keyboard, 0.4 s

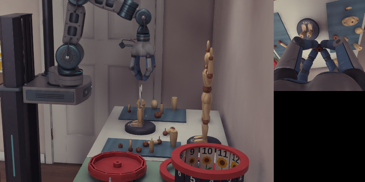R 31 403 1793, 0 100 0, 87 -1 49, 16, tips 0 -17 157, 17 0 157, 0 18 157, -19 0 157. Base. Camera 631, 0 25 97, 100 -1 0

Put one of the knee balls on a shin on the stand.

> a4 s41 q4 x15
